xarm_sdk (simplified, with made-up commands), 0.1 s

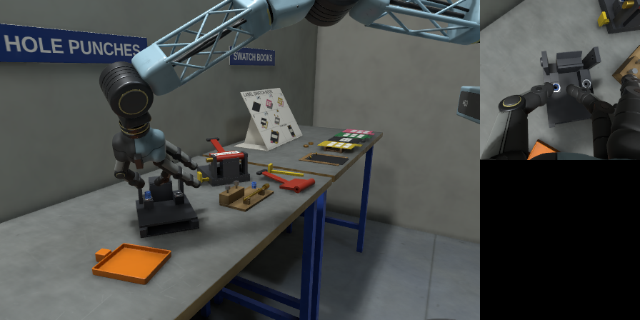R 937 251 110, 21 -50 -84, -89 -45 5, 22, tips 0 -24 176, 30 114 165, 0 22 178, -30 117 164. Base. Camera 488 941 378, 28 -92 -26, -96 -29 -1
arm.set_servo_cartesian([936.9, 251.4, 110.1, 176.9, -33.0, -61.6])
arm.set_gripper_position(125)
arm.move_thumb(0.0, -23.7, 176.0)
arm.move_index(30.3, 114.4, 165.5)
arm.move_middle(0.0, 22.0, 178.0)
arm.move_ring(-30.3, 117.1, 163.7)
base.move(0.0, 0.0, 0.0)

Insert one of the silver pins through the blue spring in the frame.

arm.set_servo_cartesian([912.4, 233.0, 124.4, 177.3, -34.3, -60.5])
arm.set_gripper_position(145)
arm.move_thumb(0.0, -25.5, 175.9)
arm.move_index(30.3, 123.7, 158.1)
arm.move_middle(0.0, 23.8, 178.0)
arm.move_ring(-30.3, 121.6, 159.9)
